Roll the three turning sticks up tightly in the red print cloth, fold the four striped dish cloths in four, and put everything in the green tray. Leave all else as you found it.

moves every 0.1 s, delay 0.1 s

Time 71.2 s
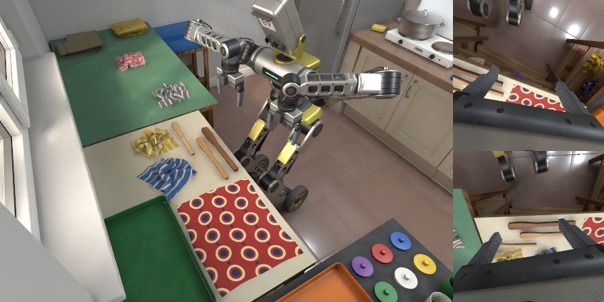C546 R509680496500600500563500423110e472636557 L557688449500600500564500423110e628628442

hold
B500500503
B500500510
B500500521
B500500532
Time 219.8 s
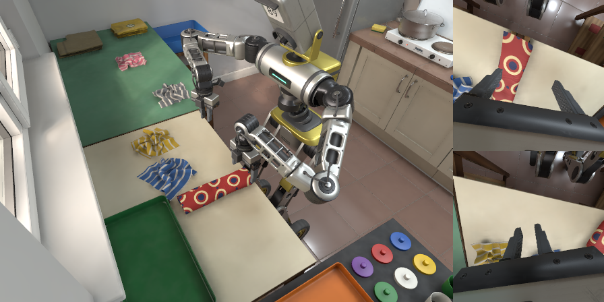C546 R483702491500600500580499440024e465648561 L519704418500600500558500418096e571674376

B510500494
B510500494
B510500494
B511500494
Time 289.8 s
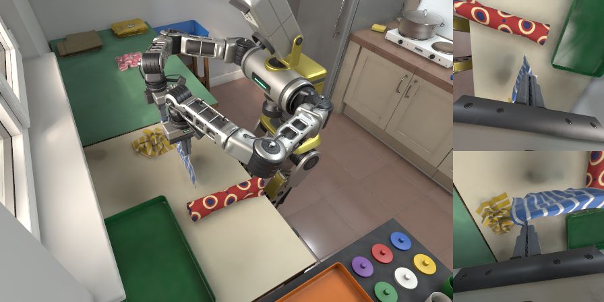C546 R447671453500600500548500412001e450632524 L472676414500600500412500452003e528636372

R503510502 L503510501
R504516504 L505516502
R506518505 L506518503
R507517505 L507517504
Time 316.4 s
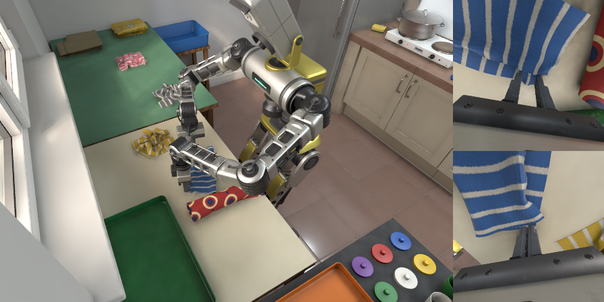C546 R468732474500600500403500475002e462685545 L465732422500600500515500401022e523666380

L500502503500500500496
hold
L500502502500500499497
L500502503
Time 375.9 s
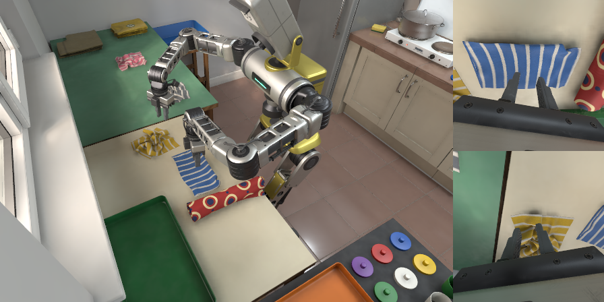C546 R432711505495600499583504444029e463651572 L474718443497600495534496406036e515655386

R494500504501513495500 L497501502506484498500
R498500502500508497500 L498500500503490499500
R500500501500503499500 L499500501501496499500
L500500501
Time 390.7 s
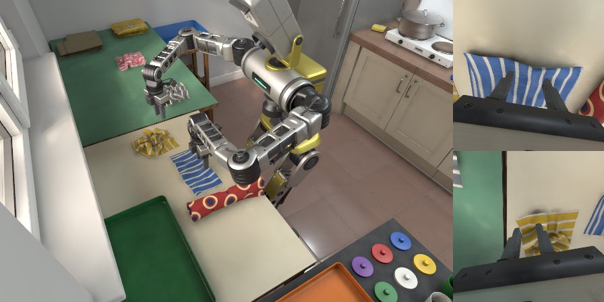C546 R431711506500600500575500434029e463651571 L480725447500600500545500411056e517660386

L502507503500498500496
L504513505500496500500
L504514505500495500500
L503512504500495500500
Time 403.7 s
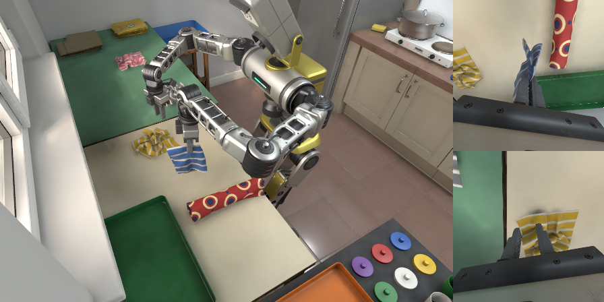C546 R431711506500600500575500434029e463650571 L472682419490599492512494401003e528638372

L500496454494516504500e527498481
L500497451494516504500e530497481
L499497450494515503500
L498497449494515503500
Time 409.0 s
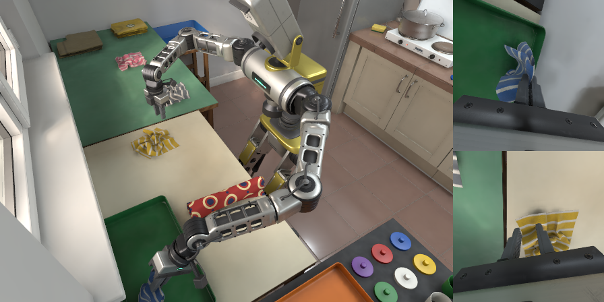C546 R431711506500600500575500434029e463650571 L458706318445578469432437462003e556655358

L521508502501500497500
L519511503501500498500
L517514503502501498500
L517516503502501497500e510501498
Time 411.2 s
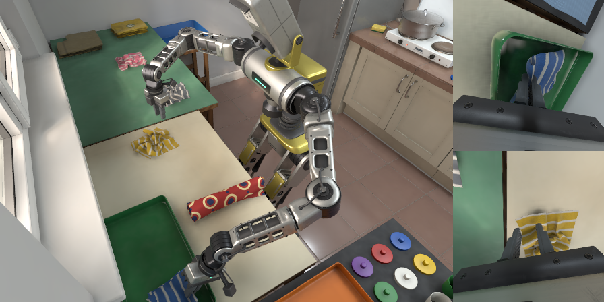C546 R431711506500600500575500434029e462650571 L474727321453584474426446460003e564659357

L484501493
L487501494
L491501495
hold
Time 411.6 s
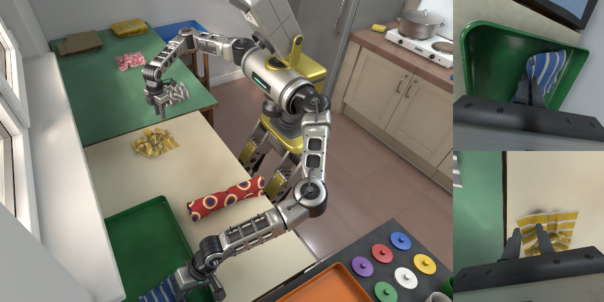C546 R431711506500600500575500434029e462650571 L468727318453584474426446460003e557661359

hold
L500500500
hold
L500500500500500501517
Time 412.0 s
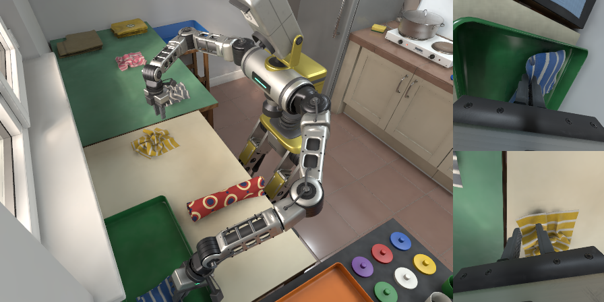C546 R431711506500600500575500434029e463650571 L467727318453584474426446460003e557661359

hold
hold
L500499500
L501498500
L501498500
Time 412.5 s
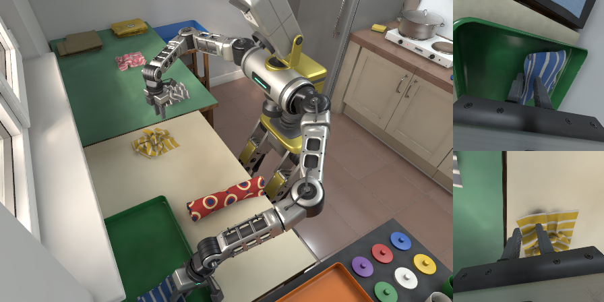C546 R431711506500600500575500434029e463650571 L467727318452584474426446460020e558661359

L501498501
L503496503
L507493504
L511491505
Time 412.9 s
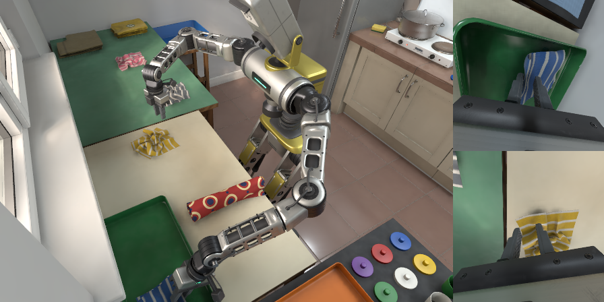C546 R431711506500600500575500434029e463650571 L468726318452584474426446460020e560660358

L513491507
L515489509
L515486509500500499500
L510482508502499498500
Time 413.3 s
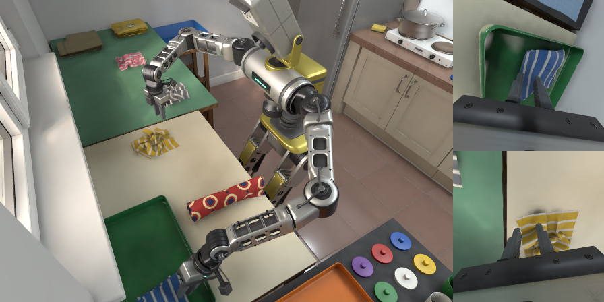C546 R431711506500600500575500434029e462650571 L474721321452584474426446460020e568657356

L503478507504497496503
L501470509505496495500e496484498
L501464512505497495500
L501467510505497496500
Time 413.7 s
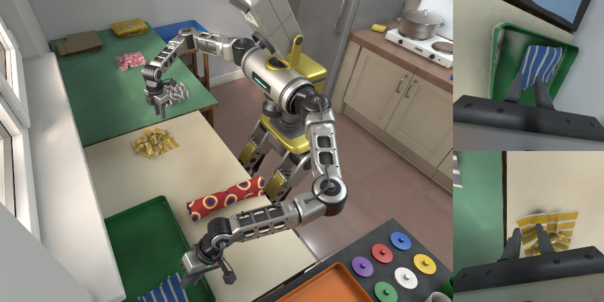C546 R431711506500600500575500434029e462651571 L476710325458588476425452454023e569651356

L500476508504497496500
L500488504503498497500
hold
hold
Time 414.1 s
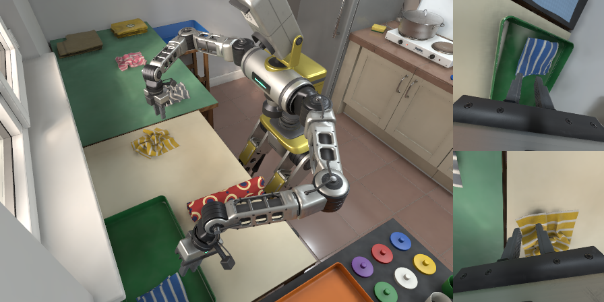C546 R431711506500600500575500434029e462651571 L477702328463591480425458449023e567649356

hold
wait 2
L499501500
hold
hold
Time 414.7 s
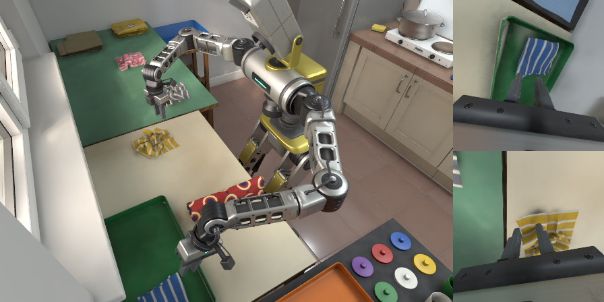C546 R431711506500600500575500434029e463651571 L476702328463591480425458449023e567649356

hold
R500500500500495500500 L500499506502500499500
R499500500500490500500 L499498513503500499503
R499500500500487500500 L498495524504501499500
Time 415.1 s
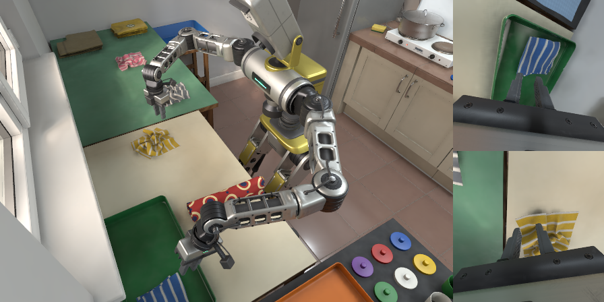C546 R431711506500600500579500439029e463651571 L476702331464592482424460448023e566649356

R499500500500487500500 L498494533504501498504
R499500501500487500500 L496493543505500498500
R498500501500488500500 L495493549505500498500
R498499501500488500500 L495493554505501498500
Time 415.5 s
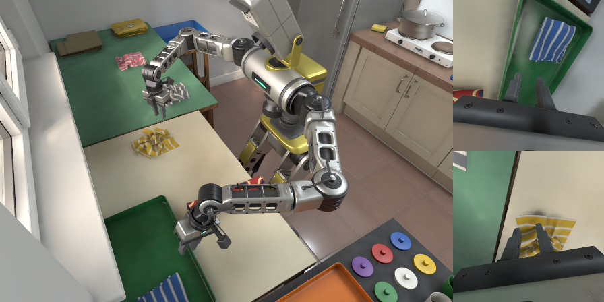C546 R430711507500600500589500455029e463651571 L475699348466593488423466446027e566648356

R498499500500488500500 L495493556504501498500e490494501
R497500500500488500500 L494494557504501499500
R497500501500487500500 L493495555505501498503
R498500501500487500500 L493497551505501498500
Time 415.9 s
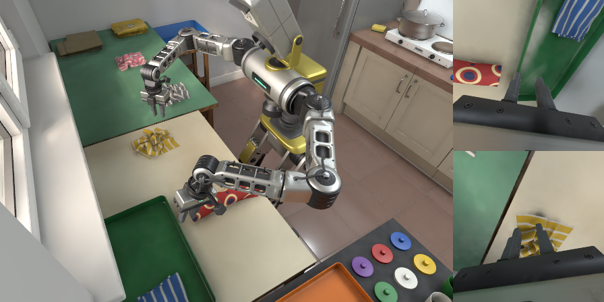C546 R429711507500600500596500473029e462651571 L473696372469595494422471445029e560647357

R498500500500487500500 L493499548504500498500
R498500500500487500500 L493501546504500498500
R498500500500486500500 L492502546504500498500
R498501500500486500500 L492503546503500497500e472499510
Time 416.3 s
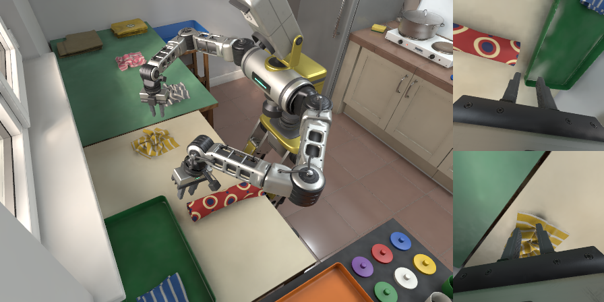C546 R428711507500600500600500493029e462651571 L470696392471596500421476444030e550647360

R498502500500486500500 L492504547503500497500e470497512
R497502500500486500500 L491505547503500498500
R497502500500486500500e499497499 L491506547503500498500
R497501499500486500500 L491506547503500497500
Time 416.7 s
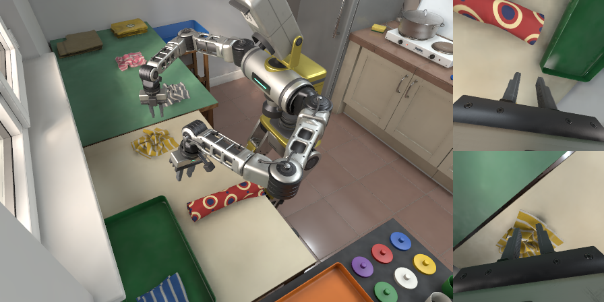C546 R427711507500600500599500514029e462651570 L466698412475597504420481443030e537647366

R498502500500486500500 L491507547503500497500
R498503500500486500500 L490508546503500497500
R497503500500486500500 L490508544503500498500
R497503499500486500500 L491508542503500498500
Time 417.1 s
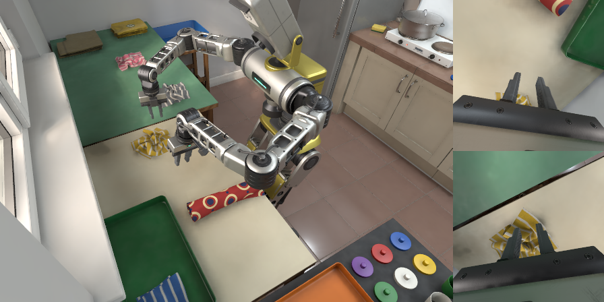C546 R426712507500600500594500534029e461651569 L462701432479598507420487442030e524649376

R497503499500486500500 L491509540503500498500
R498503499500485500500 L490509538503500498500
R498503499500486500500 L490509536503500498500
R498503499500487501500 L490509532502500498500
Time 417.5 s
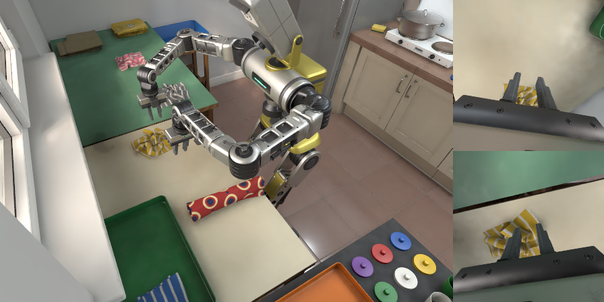C546 R425714506500600500585500553029e461651569 L459705449483598512419493442030e514653387

R498504499500487501500 L490509529502500498500
R498506500500489500500 L490511527502500498500e486503524
R497507500500492500500 L489513527501500498500
R498509499500493500500 L489515526
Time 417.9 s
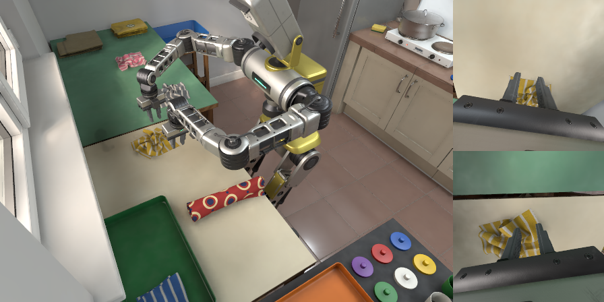C546 R424716506500600500575500566029e461652568 L454710461486598513419497441030e508655398

R498511499500493500500 L490517526500500499500
R498512499500494500500 L489519525500500499500
R498512499500494500500 L489519524499500499500
R498512498500493500500 L491518522499500499500
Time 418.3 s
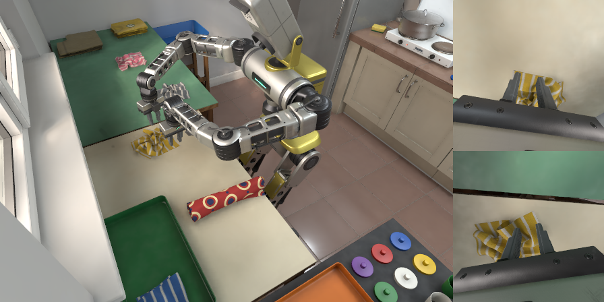C546 R423721506500600500568500573029e460654567 L450718471488598513419498441030e504659411

R498512499500493500500 L492518520500500499500
R498510499500493500500 L493516517500500499500
R498509499500493500500 L494513514500500499500
R499507499500493500500 L495509510500500499500
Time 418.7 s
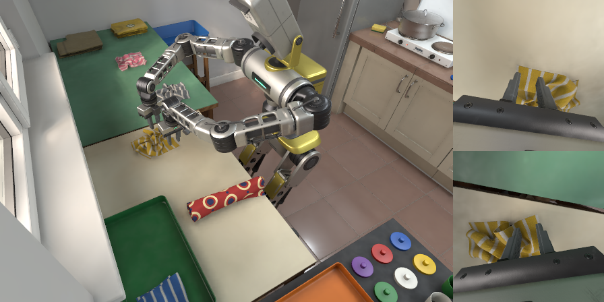C546 R422725505500600500560500580029e459655565 L447725479490599512419499441030e503662422

R500504500500494500500 L497507506500500499500
R500501500
R500500500500499500500
hold
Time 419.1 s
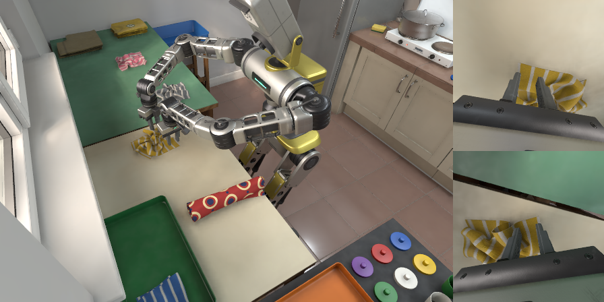C546 R422727505500600500555500583029e459656565 L446726481491599512419500441030e503663425

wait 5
R499505499 L500504499
R499509498 L500508498
R500510499 L500510498
R500508500 L500509500
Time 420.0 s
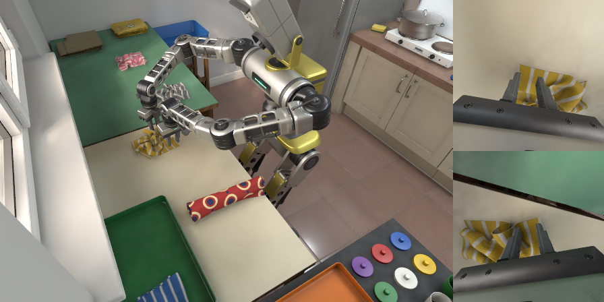C546 R422729505500600500555500583029e459657564 L446728480491599512419500441030e503664425

R500507500 L500507501
R500506500 L500506500
R500504500 L500504500
R500503500 L500503500
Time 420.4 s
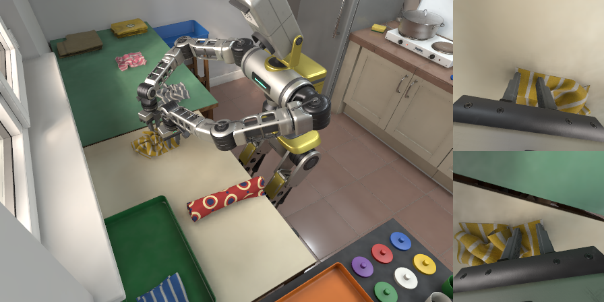C546 R422732505500600500555500583029e459658564 L446731480491599512419500441030e503666425

hold
R499502499500500500496 L499503499500500499495
R499502498 L498503498
R499502498500500500497 L498503499500500500497
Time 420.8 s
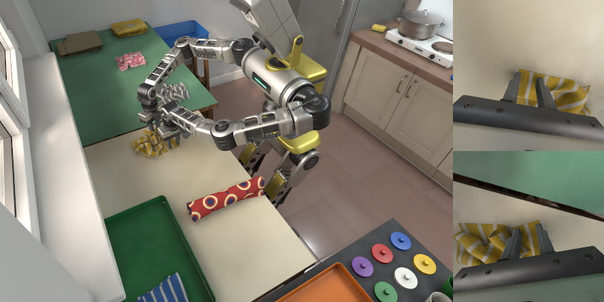C546 R422732504500600500555500583025e459658563 L445731480491599512419500441025e503666426

R499502498 L498503498
R498502498500500500496 L498503498500500500496
R498502498 L498503498
R499502498500500500497 L498503498500500499496
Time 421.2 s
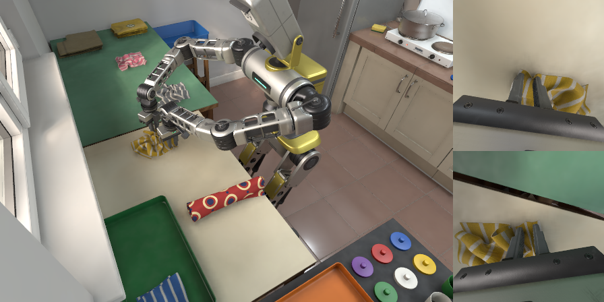C546 R421732504500600500555500583018e458658562 L445731479491599512419500441018e503666426

R499502498 L498503498
R498502499500500500496 L498503498500500500497
R498502498 L498503498
R498502498500500500494 L498503497500500500494
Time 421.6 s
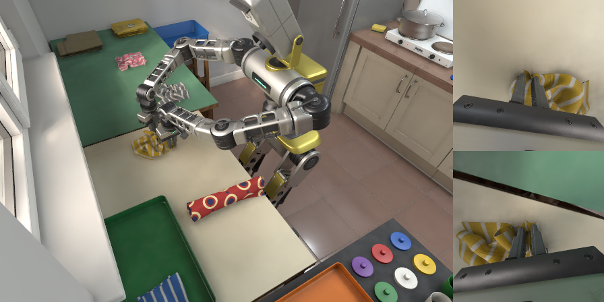C546 R421732503500600500555500583012e458658562 L444731479491599513419500442012e503666426

R498502498500500500494 L498503497500500500494
R499502498 L498503497
R499502498e498497497
L498503498
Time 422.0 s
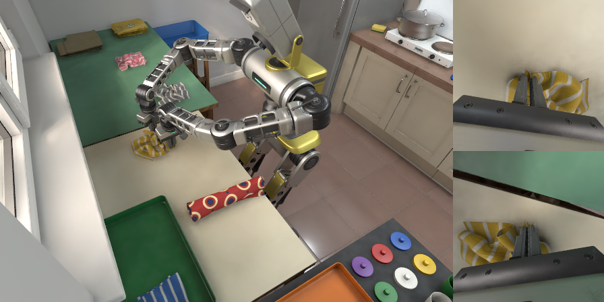C546 R420732502500600500555500583002e457658561 L443731478491599513419500442007e503666426

R499502499
L500503499500500500495
hold
hold
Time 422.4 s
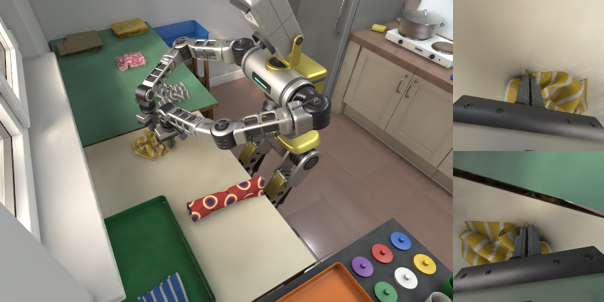C546 R420732502500600500555500583002e457658561 L443731478491599513419500442002e503665426

R500497500500501500500 L500499498499500499500
R500492500500502500500 L500493497498500499500
R499484500500503500500 L500484496
R499478500500503500500 L501478495499499501500e497485489
